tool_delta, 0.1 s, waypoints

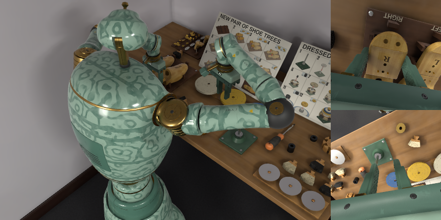R 168 864 942, 0 100 -1, -58 1 82, 30. L -109 1045 1265, 0 100 0, -71 0 70, 62. Base. Camera 1982, -4 71 71, 100 6 0

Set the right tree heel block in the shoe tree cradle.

R499501500 L500500508500500500490 B500500500
